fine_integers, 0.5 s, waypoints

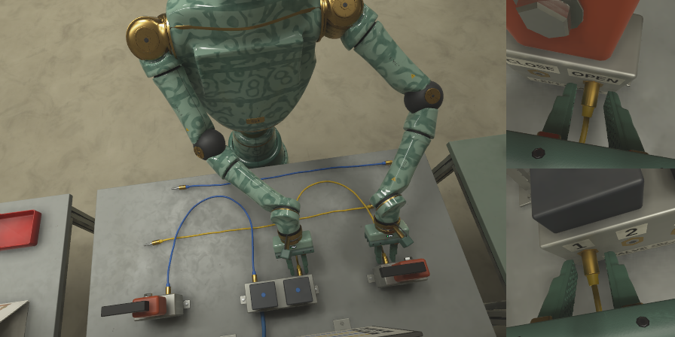R 598 65 58, 66 11 -74, 1 -99 -15, 31. L 600 329 58, 61 5 -79, -1 -100 -7, 31. Base. Camera 707 -40 1083, -41 1 -91, 13 99 -5
59768,6526,5818,-28080,653,-10608,3050,59969,32925,5769,-29167,441,-9956,3050,0,0,0

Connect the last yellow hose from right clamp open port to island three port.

58276,4883,7221,-28312,1326,-10622,3052,58001,32984,7569,-28978,-540,-9842,3052,-3,1,1
